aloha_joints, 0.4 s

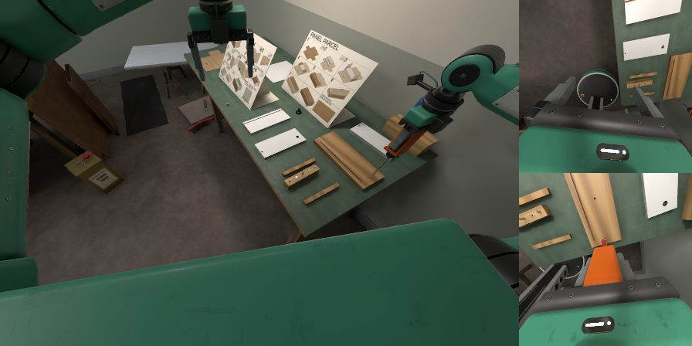R joints -26 90 35 119 94 -98 15, 423 -492 203, 0 0 -100, 25 -97 0, 42. L joints 107 14 -83 81 105 -104 70, 590 -1 363, 0 0 -100, 0 -100 0, 110. Torso joints 582. Base. Head -9 55. Camera 126 -14 581, 56 -9 -83, -15 -99 0
[1.871, 0.252, -1.441, 1.420, 1.834, -1.811, 1.220, 1.00, -0.457, 1.570, 0.605, 2.077, 1.636, -1.703, 0.261, 0.38, 0.582, 0.000, 0.000, 0.000, -0.155, 0.967]

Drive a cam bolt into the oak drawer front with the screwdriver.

[1.871, 0.251, -1.441, 1.419, 1.833, -1.811, 1.220, 1.00, -0.456, 1.571, 0.604, 2.076, 1.637, -1.701, 0.261, 0.29, 0.582, 0.000, 0.000, 0.000, -0.155, 0.967]
